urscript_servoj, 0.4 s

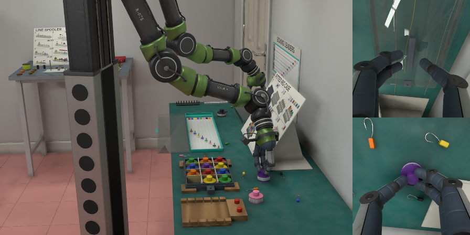R joints -21 16 56 -43 -70 -85, 542 -120 38, 0 0 -100, -51 86 0, 10, tips 0 -14 144, 12 14 146, -12 12 146. L joints 45 11 69 24 -46 141, 457 552 72, 0 -1 -100, 95 31 0, 28, tips 0 23 146, 12 -22 147, -12 -22 147. Torso joints 814. Base. Camera 611 -1600 721, -23 92 -32, 97 24 -3
servoj([-0.3622, 0.2799, 0.9700, -0.7420, -1.2167, -1.4837]) # right
rq_move(235) # right
set_thumb([0.000, -0.014, 0.144]) # right
set_index([0.012, 0.014, 0.146]) # right
set_middle([-0.012, 0.012, 0.146]) # right
servoj([0.7891, 0.1852, 1.2073, 0.4258, -0.7983, 2.4643]) # left
rq_move(198) # left
set_thumb([0.000, 0.023, 0.146]) # left
set_index([0.012, -0.022, 0.147]) # left
set_middle([-0.012, -0.022, 0.147]) # left
set_torso([0.814])
set_base([0.000, 0.000, 0.0000])

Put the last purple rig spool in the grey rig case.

servoj([-0.3608, 0.2294, 1.0810, -0.7276, -1.2728, -1.5151]) # right
rq_move(255) # right
set_thumb([0.000, -0.004, 0.141]) # right
set_index([0.012, 0.006, 0.144]) # right
set_middle([-0.012, 0.006, 0.144]) # right
servoj([0.7894, 0.1843, 1.2090, 0.4260, -0.7989, 2.4641]) # left
rq_move(199) # left
set_middle([-0.012, -0.022, 0.146]) # left
